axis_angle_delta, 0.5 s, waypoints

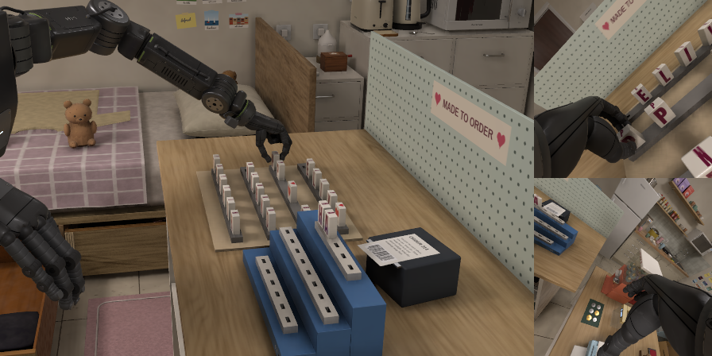R 379 -423 303, 0 0 -100, 100 0 0, 81, tips 13 -10 103, 18 89 104, 3 90 105, -11 90 102, -24 88 86. L 518 593 50, 18 6 -98, -94 -27 -19, 19, tips 13 -22 104, 20 -53 105, 6 -55 105, -8 -34 55, -18 -33 50. Base. Camera 650 -930 627, -9 92 -38, 99 10 1

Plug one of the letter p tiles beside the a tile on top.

right position: 0.0 0.0 0.0
left position: 0.0 0.0 0.0; gripper: 1.0; thumb: 0.0 -0.1 0.0; index: -0.1 0.4 0.0; middle: 0.0 0.8 0.0; ring: 0.0 0.0 0.0; little: 0.1 0.0 -0.1
base: 0.0 0.0 0.0
